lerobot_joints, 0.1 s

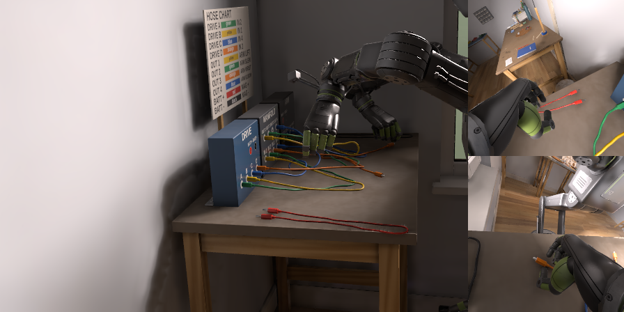R joints 113 64 -126 101 -53 99 68, 319 -350 17, -11 -17 -98, -84 54 0, 14, tips 17 27 106, 17 67 108, 6 43 74, -10 41 65, -21 39 60. L joints 128 42 -121 111 -94 104 -27, 468 283 138, 24 0 -97, 1 -100 0, 9, tips 18 -30 106, 18 -65 108, 7 -43 74, -10 -40 66, -22 -39 59. Torso joints 256. Base. Camera 201 1583 504, 32 -91 -26, -95 -31 -7
{"right_j1.pos": 113.4, "right_j2.pos": 63.7, "right_j3.pos": -126.0, "right_j4.pos": 100.8, "right_j5.pos": -53.3, "right_j6.pos": 99.1, "right_j7.pos": 67.6, "right_grip.pos": 14, "right_thumb_x.pos": 17.3, "right_thumb_y.pos": 26.6, "right_thumb_z.pos": 106.3, "right_index_x.pos": 17.2, "right_index_y.pos": 67.4, "right_index_z.pos": 107.6, "right_middle_x.pos": 6.1, "right_middle_y.pos": 43.5, "right_middle_z.pos": 74.2, "right_ring_x.pos": -9.7, "right_ring_y.pos": 40.6, "right_ring_z.pos": 65.4, "right_little_x.pos": -21.3, "right_little_y.pos": 39.5, "right_little_z.pos": 59.6, "left_j1.pos": 128.0, "left_j2.pos": 41.6, "left_j3.pos": -121.0, "left_j4.pos": 110.8, "left_j5.pos": -94.1, "left_j6.pos": 103.8, "left_j7.pos": -26.6, "left_grip.pos": 10, "left_thumb_x.pos": 17.6, "left_thumb_y.pos": -29.7, "left_thumb_z.pos": 106.3, "left_index_x.pos": 17.5, "left_index_y.pos": -64.5, "left_index_z.pos": 107.9, "left_middle_x.pos": 6.7, "left_middle_y.pos": -43.4, "left_middle_z.pos": 73.7, "left_ring_x.pos": -10.0, "left_ring_y.pos": -40.5, "left_ring_z.pos": 65.6, "left_little_x.pos": -21.6, "left_little_y.pos": -38.8, "left_little_z.pos": 59.3, "t1.pos": 256.1, "forward.pos": 0.0, "left.pos": 0.0, "turn_left.pos": 0.0}

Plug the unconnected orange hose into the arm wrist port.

{"right_j1.pos": 112.0, "right_j2.pos": 64.3, "right_j3.pos": -126.3, "right_j4.pos": 101.6, "right_j5.pos": -54.6, "right_j6.pos": 97.6, "right_j7.pos": 67.1, "right_grip.pos": 14, "right_thumb_x.pos": 17.4, "right_thumb_y.pos": 26.3, "right_thumb_z.pos": 106.6, "right_index_x.pos": 17.4, "right_index_y.pos": 67.4, "right_index_z.pos": 107.6, "right_middle_x.pos": 6.0, "right_middle_y.pos": 43.5, "right_middle_z.pos": 74.2, "right_ring_x.pos": -9.7, "right_ring_y.pos": 40.7, "right_ring_z.pos": 65.6, "right_little_x.pos": -20.8, "right_little_y.pos": 39.6, "right_little_z.pos": 58.8, "left_j1.pos": 128.0, "left_j2.pos": 41.6, "left_j3.pos": -121.0, "left_j4.pos": 110.7, "left_j5.pos": -94.1, "left_j6.pos": 103.8, "left_j7.pos": -26.6, "left_grip.pos": 10, "left_thumb_x.pos": 17.1, "left_thumb_y.pos": -30.1, "left_thumb_z.pos": 106.4, "left_index_x.pos": 17.5, "left_index_y.pos": -64.1, "left_index_z.pos": 107.2, "left_middle_x.pos": 6.6, "left_middle_y.pos": -43.4, "left_middle_z.pos": 73.8, "left_ring_x.pos": -10.0, "left_ring_y.pos": -40.5, "left_ring_z.pos": 65.8, "left_little_x.pos": -21.4, "left_little_y.pos": -38.8, "left_little_z.pos": 59.3, "t1.pos": 256.1, "forward.pos": 0.0, "left.pos": 0.0, "turn_left.pos": 0.0}
